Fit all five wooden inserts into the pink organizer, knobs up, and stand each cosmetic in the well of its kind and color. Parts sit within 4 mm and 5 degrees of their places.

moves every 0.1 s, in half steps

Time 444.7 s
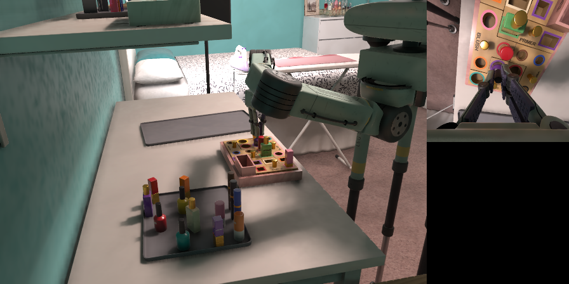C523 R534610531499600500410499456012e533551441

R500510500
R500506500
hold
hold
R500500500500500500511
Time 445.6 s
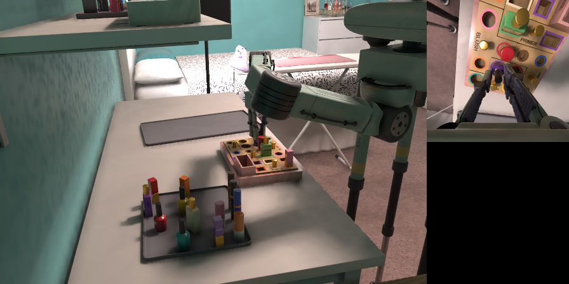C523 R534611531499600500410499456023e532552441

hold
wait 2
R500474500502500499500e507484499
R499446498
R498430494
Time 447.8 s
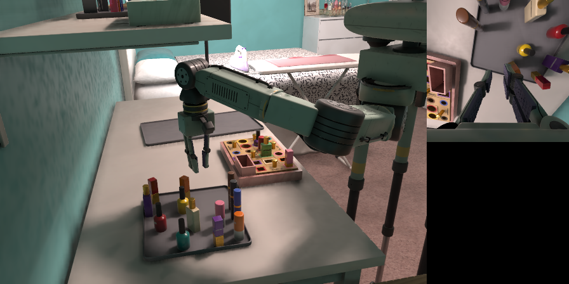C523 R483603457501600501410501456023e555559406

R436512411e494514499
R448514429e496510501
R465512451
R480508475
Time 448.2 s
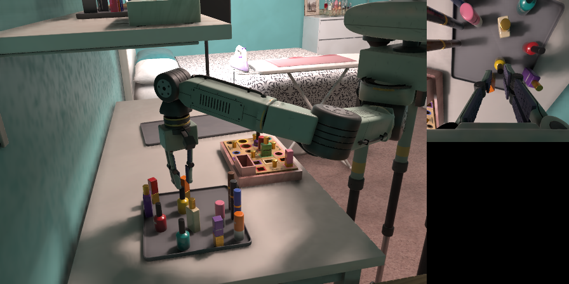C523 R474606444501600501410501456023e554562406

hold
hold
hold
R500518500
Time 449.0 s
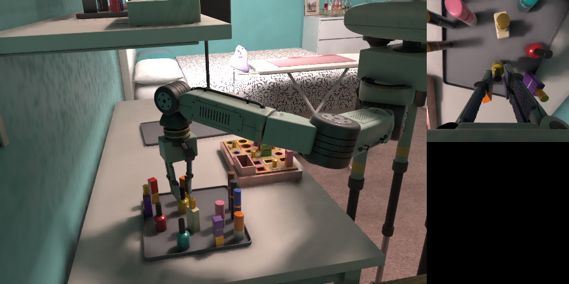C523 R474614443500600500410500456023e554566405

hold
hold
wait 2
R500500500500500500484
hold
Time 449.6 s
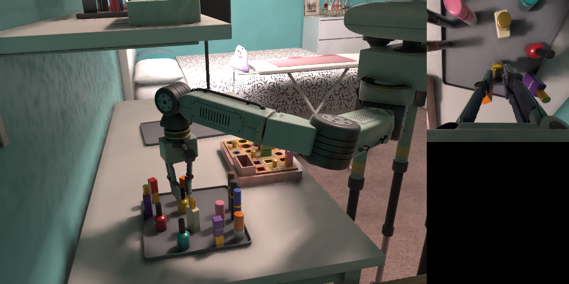C523 R474614444500600500410500456019e554566405

hold
hold
hold
hold
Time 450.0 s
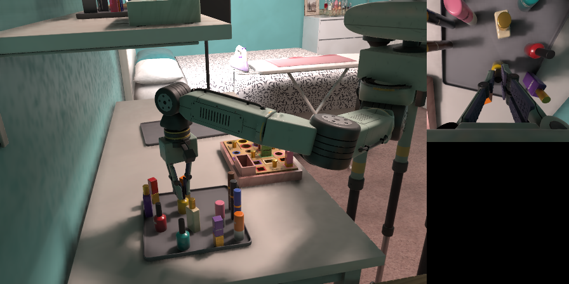C523 R474614444500600500410500456012e554566405

hold
hold
R501476502
R506452505e505470504
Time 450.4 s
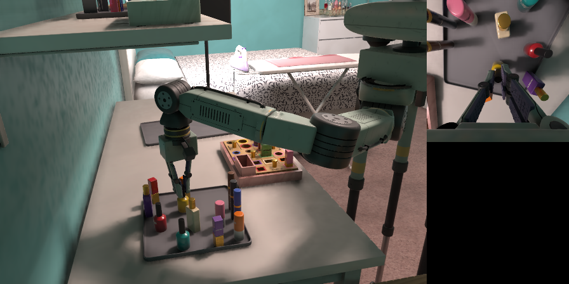C523 R474611444500600500410500456012e554566405

R525448519
R544462534
R564474557e523482487
R577480577e518482491
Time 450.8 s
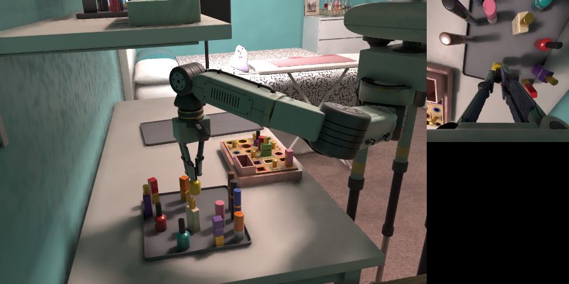C523 R484603453499600500410499456012e558560404

R581482594e507482499
R573482600e493484511
R563482608e478476527
R557482615e468474537
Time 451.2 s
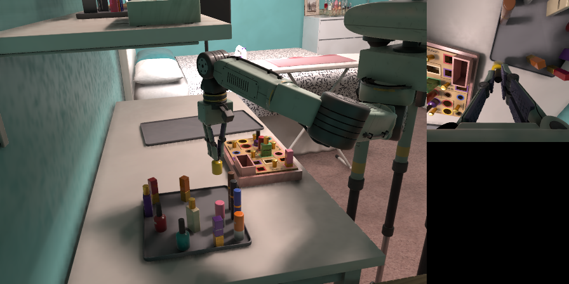C523 R499600474500600499410499456012e557556406

R549482619e460474546
R545482620e455474556
R539486622e450474566
R536488621e451476574
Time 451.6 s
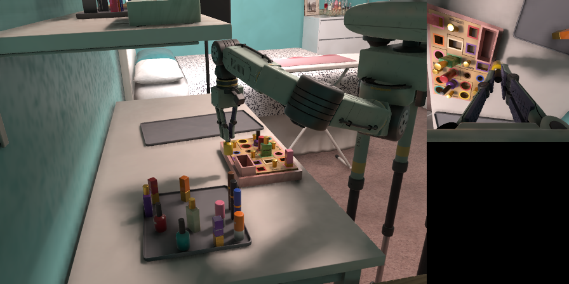C523 R507596499500600499410500456012e548550417

R537490626e451476584
R535490620e457476584
R536492619e457484589
R536498611e452512588
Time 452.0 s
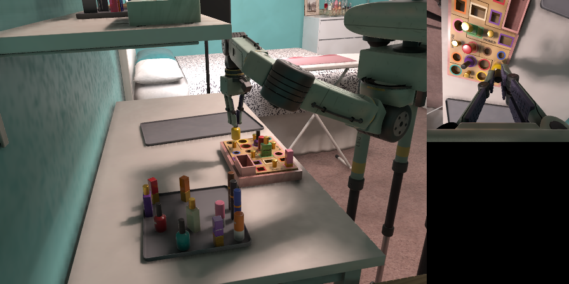C523 R514594524500600499410500456012e538545436

R534518593e456528574
R529538574e467526559
R522546551e481516540
R514540535
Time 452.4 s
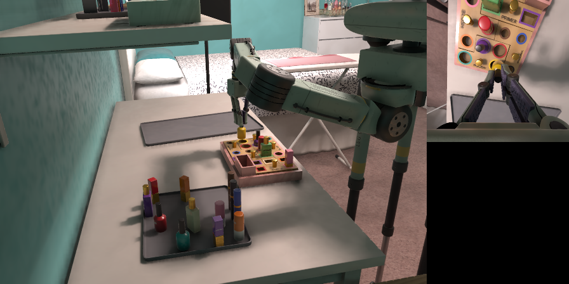C523 R520602538500600499410500456012e530549449

R508524517
hold
hold
hold
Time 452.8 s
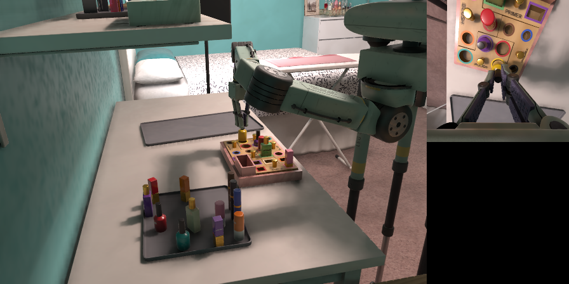C523 R520604540500600500410500456012e530551450

R500500500
hold
R500502500
R500504500
R500506500
R500508500501500502500
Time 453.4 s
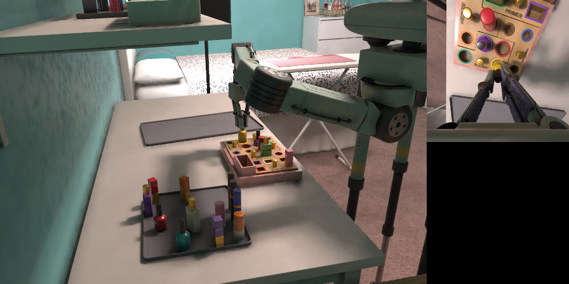C523 R520605540500600500410500456012e529551450

R500510500
R500512500
R501512502
R500512500
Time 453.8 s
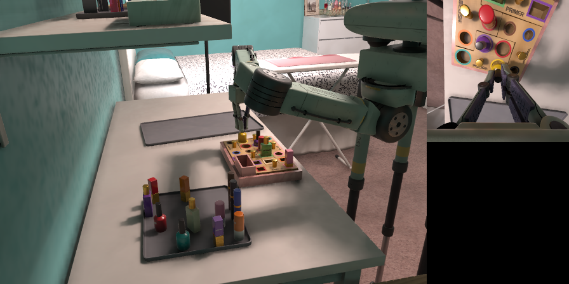C523 R521607540499600500410500456012e529552450

R500510500
R500510500
R500512500
R500512500
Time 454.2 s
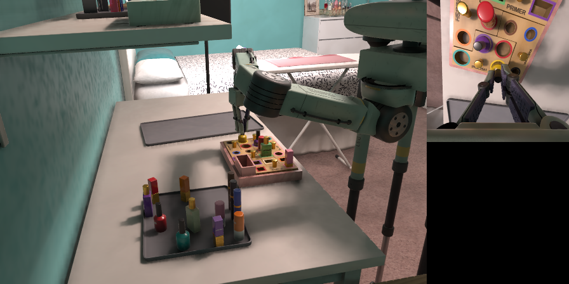C523 R521609540499600500410500456012e529554450

R500510500
hold
hold
R500502500500500500511
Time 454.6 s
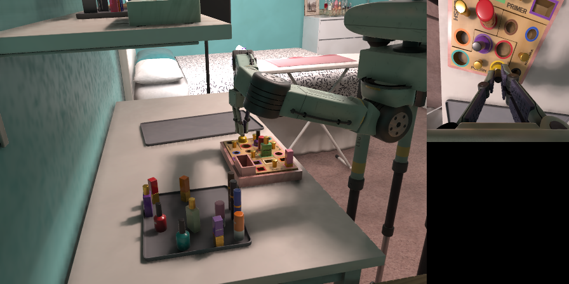C523 R521611540499600500410499456012e529554450

hold
hold
hold
hold
hold
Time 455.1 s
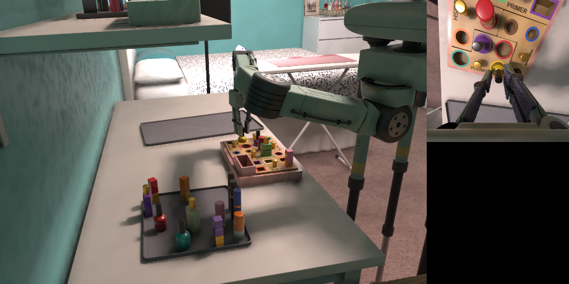C523 R521611540499600500410499456023e529554450

R500470500499500498500e506482501
R499442498e510470503
R497426492e512468499
R491434482e513474490
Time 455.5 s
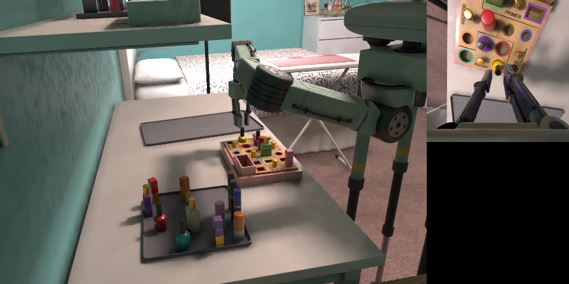C523 R520601539500600500410500456023e530550450

R477458457e516486465
R462484431500498500500e517504444
R446502405500496500500e523516422
R439510388500494500500e529522414
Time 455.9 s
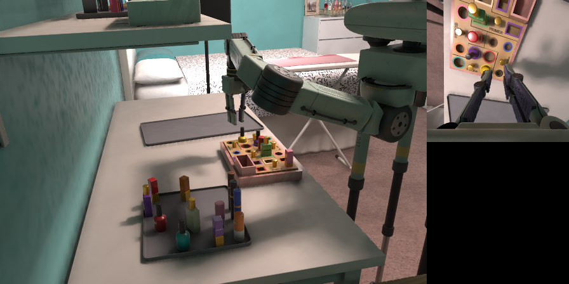C523 R513596526500600500411500455023e534549439

R438512381500494500500e535522415
R437510379500494500500e539522419
R435510381499494498500e537520431
R436510382497494500500e535522440
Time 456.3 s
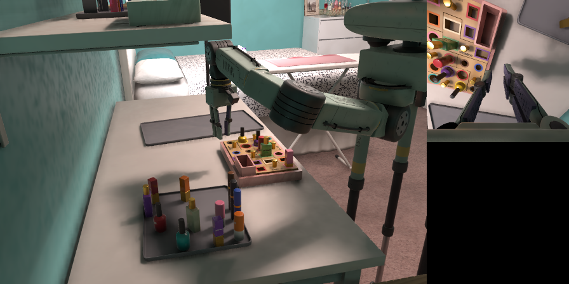C523 R500598501500600501413501451023e542554422

R435510381498494501500e534518449
R435510381498494501500e533516454
R436510382498494501500e527514464
R438512384498494501500e524516469
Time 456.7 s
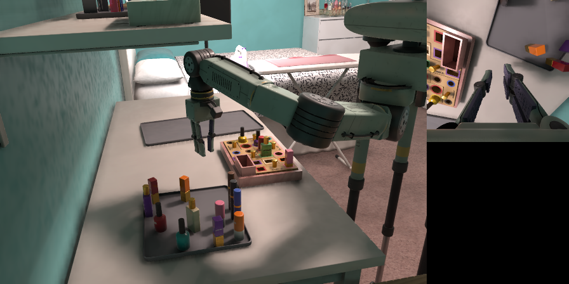C523 R487600476500600501415501447023e549558412

R438510384498494501500e519516475
R436510382498494501500e511514484
R434510379498494501500e505510491
R435512381498494501500e499506498
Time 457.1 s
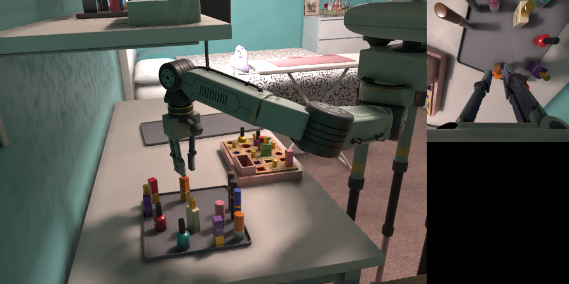C523 R474602451501600501417501444023e551562409

R438512384498494501500e494504505
R442512393e486506511
R452512416e487506513
R466512443
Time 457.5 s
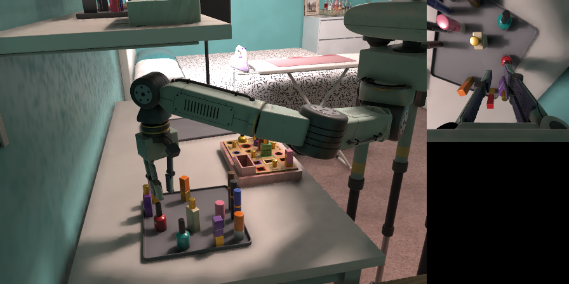C523 R463605429501600501419501441023e549563410

R482508471497498502500
hold
R498500501498500501500
hold
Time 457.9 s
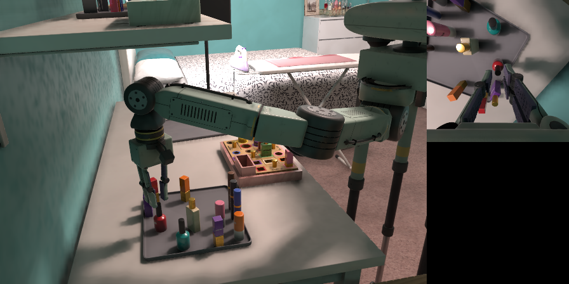C523 R461606425500600500419500441023e548563411

hold
R500518503
R500536503
R498542501
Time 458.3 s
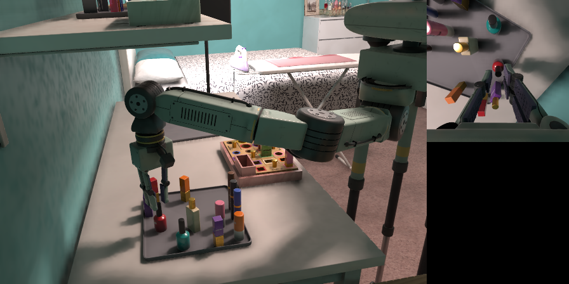C523 R461609425500600500419500441023e548565411

R499532498
R500516500
R501506502
hold
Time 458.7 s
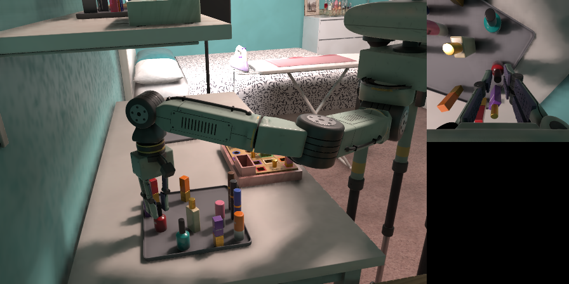C523 R461614425500600500419500441023e549568410

R500500500
hold
hold
R500500500500500500484
hold
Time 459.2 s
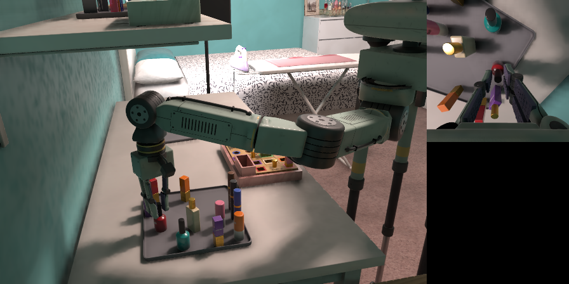C523 R461614425500600500419500441021e549568410

hold
hold
hold
hold
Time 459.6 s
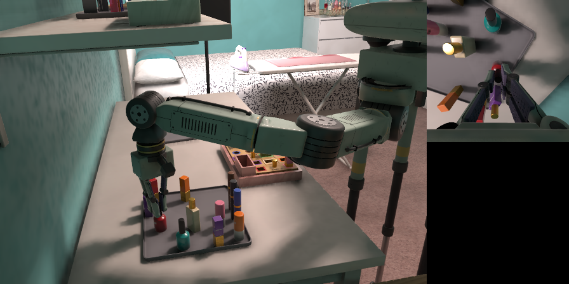C523 R461614425500600500419500441012e549568410

hold
hold
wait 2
R501474502
R506450508e504470505
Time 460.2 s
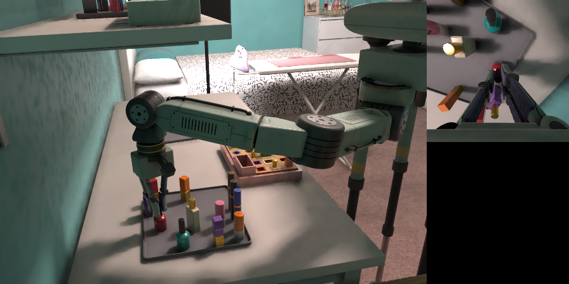C523 R461613425500600500419500441012e549567410

R520446525e513466497
R537462545
R557476570
R571484589e527492476
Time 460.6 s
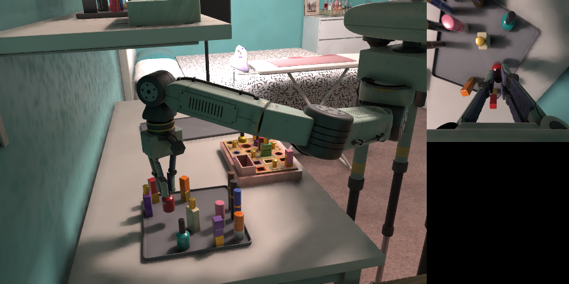C523 R468604434499600499419499441012e552562408

R580486603e524490482
R578486607e514488492
R576486608e504490499
R575486609e498486507
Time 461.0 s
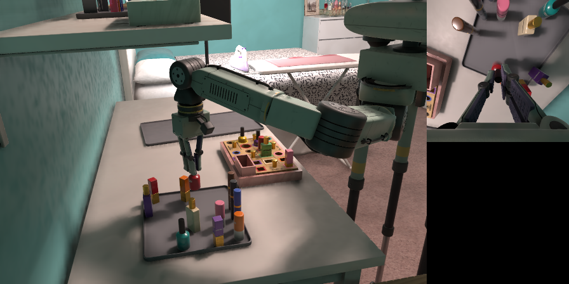C523 R484601456499600499419499441012e556560405

R575486614e491482515
R574486615e482484522
R567486613e475480530
R567486615e469476539
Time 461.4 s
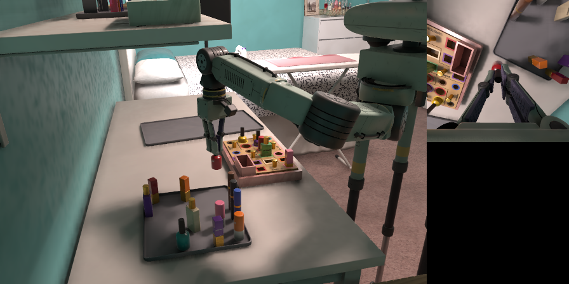C523 R498598479499600499419499441012e553556409

R566488618e464474548
R564490618e460474556
R560502620e456480564
R558516620e454486571
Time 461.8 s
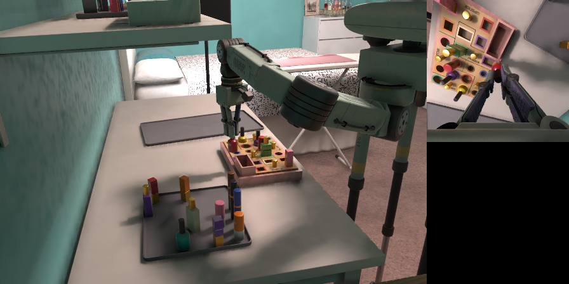C523 R511597503500600499419499441012e544550421

R553528614e455492573
R548532604e458494573
R538528585e466498564
R524518560e479500544
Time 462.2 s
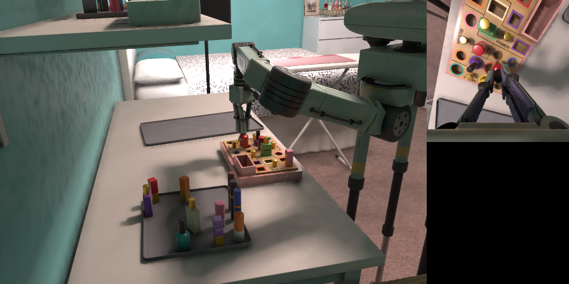C523 R521603525500600499419499441012e536548436

R512510531
hold
hold
hold
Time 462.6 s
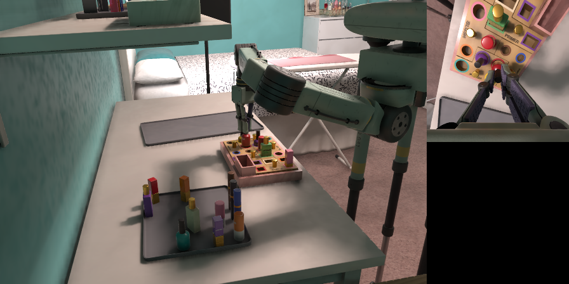C523 R523604529500600500419500441012e534549439

hold
hold
R501502502501500502500
R501504502500500503500
R500508500
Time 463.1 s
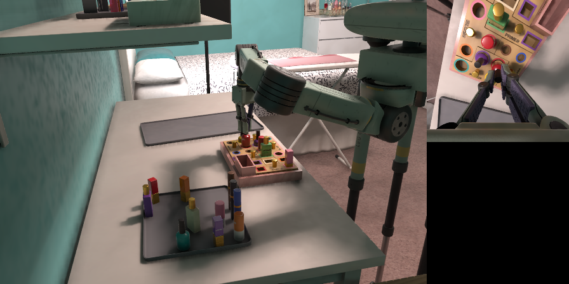C523 R523605529499600500419499441012e534549439

R500510500
R500512500
R500512500
R500510500
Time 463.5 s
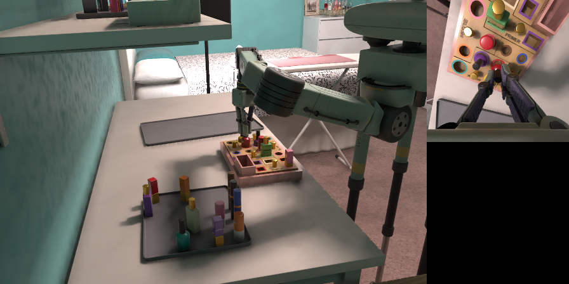C523 R523607529499600500419499441012e534550439

R500510500
R500512500
R500512500
R500512500
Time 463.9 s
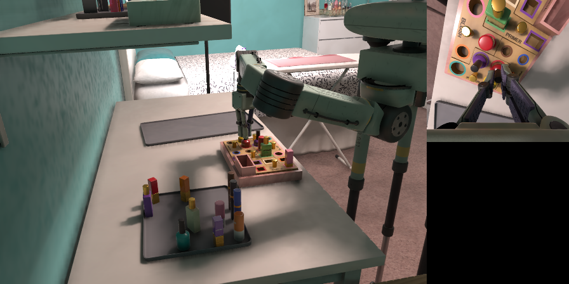C523 R523610529499600500419499441012e533551439

R500510500
R500506500
hold
hold
R500502500500500500515
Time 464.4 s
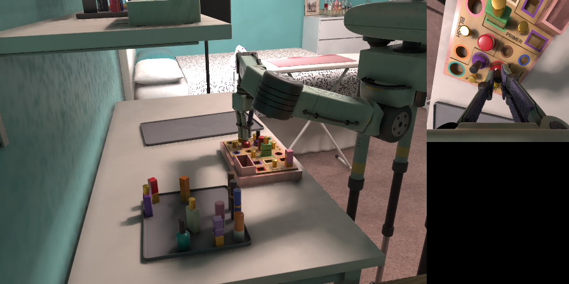C523 R523611529499600500419499441012e533552439

hold
hold
hold
hold
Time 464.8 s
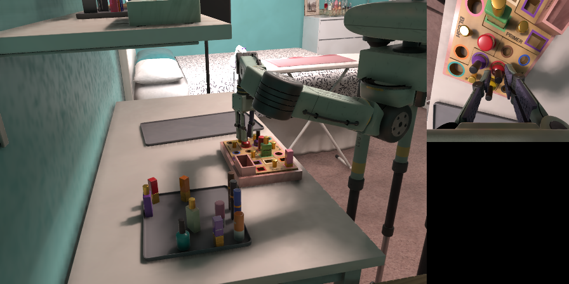C523 R523611529499600500419499441027e533552439

hold
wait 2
R500474500502500499500
R500448497500500497500e510476497
R496440485
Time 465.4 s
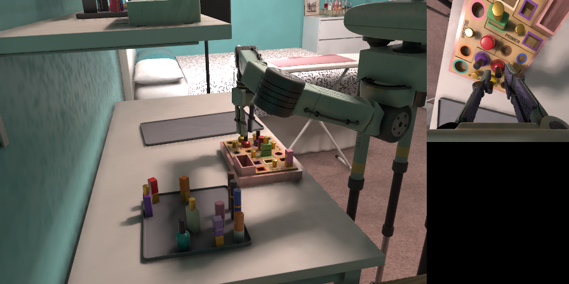C523 R523604528500600500419500441027e534550439

R493450468
R485470435
R480482406
R477492389e550516408
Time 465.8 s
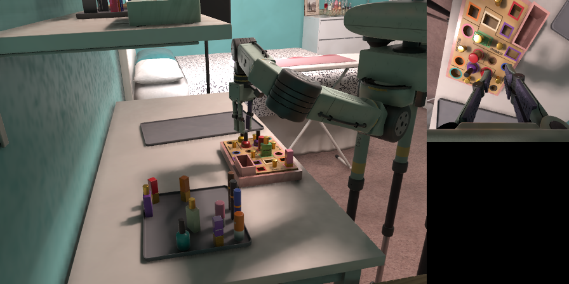C523 R520598513500600500419500441027e540549429

R475494380e559518406
R473494374e564520410
R474494376e564522420
R473494374e565526427
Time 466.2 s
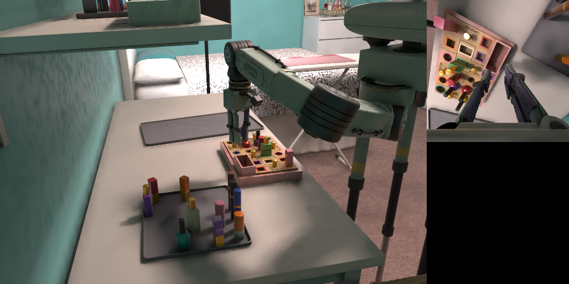C523 R515597488500600501419500441027e553553410

R473494377e566516438
R472494375e580492443
R474496378e574488455
R475496380e562504462
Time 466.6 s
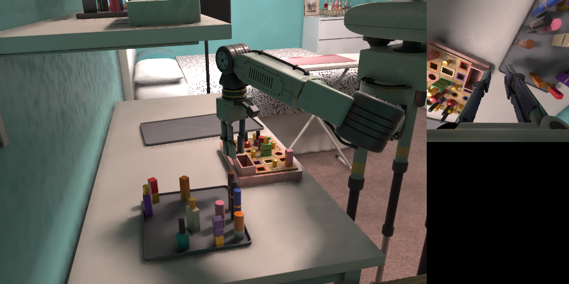C523 R509595461500600501419500441027e568554398

R477502389e548518468
R481506414e540502479
R486510440e535480490
R492506471e522476498
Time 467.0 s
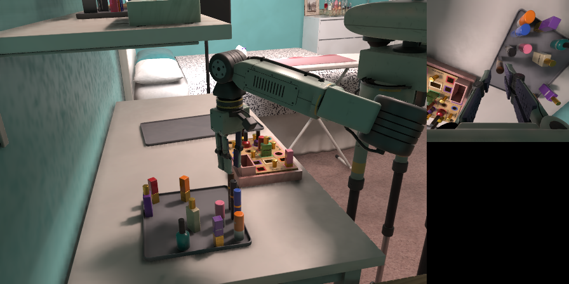C523 R506597445500600500419501441027e578555394

R497502490e507490499
hold
hold
R500524500
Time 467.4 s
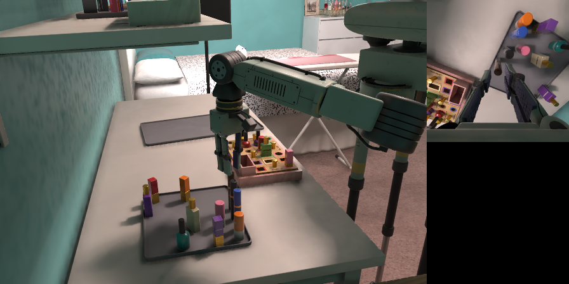C523 R506597444500600500419500441027e578553394

R500546500
R500552500
R500540500
R500522500
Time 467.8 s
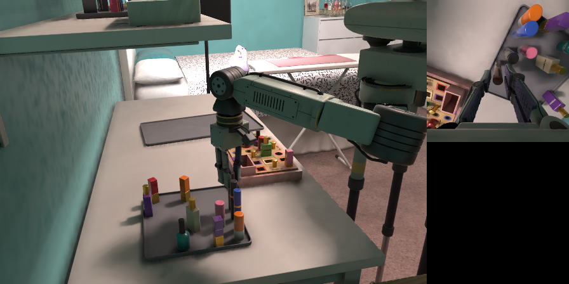C523 R506607444500600500419500441027e578558392

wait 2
R500500500
R500500500500500500482
Re503494500
hold
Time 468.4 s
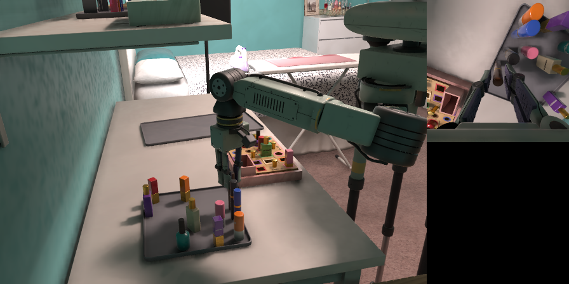C523 R506607444500600500419500441027e578559392

hold
hold
hold
hold
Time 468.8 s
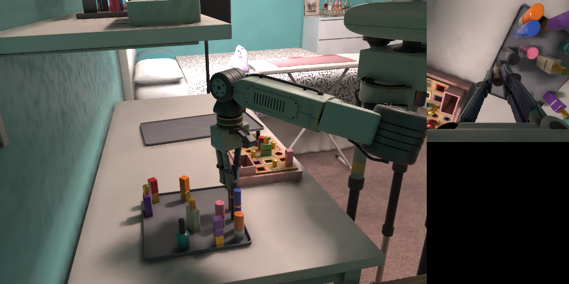C523 R506607444500600500419500441016e579558392

hold
hold
hold
hold
hold
